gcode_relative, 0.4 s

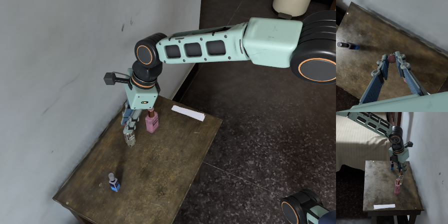R 492 605 618, 2 34 -94, 100 -2 2, 20. Camera -27 632 1350, 57 -17 -80, -31 -95 -2

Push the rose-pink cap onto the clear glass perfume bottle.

G91 G1 X-0.4 Y-0.5 Z-10.3 A0.0 B0.0 C0.0 S0.0
